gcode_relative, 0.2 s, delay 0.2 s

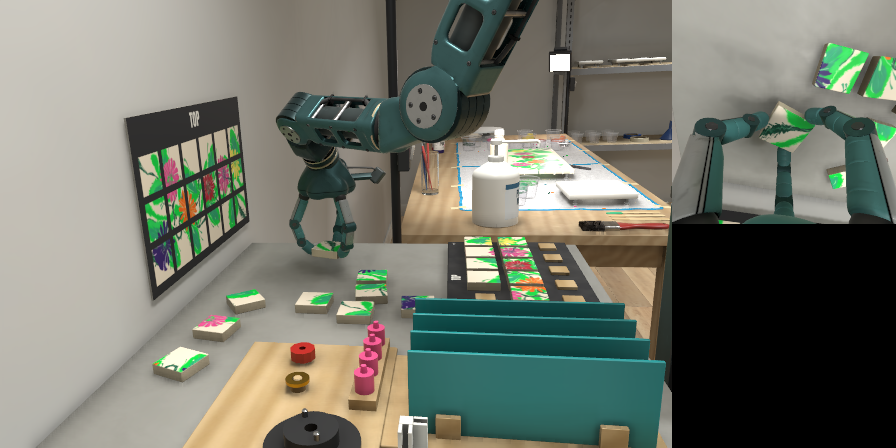R 418 -299 52, 0 0 -100, 25 97 0, 50, tips 0 -29 150, 32 18 152, -30 17 152. Base. Camera 208 659 366, 19 -94 -27, -98 -19 -5

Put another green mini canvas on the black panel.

G91 G1 X-51.9 Y-14.5 Z3.0 A-0.1 B0.0 C-10.1 S34.9
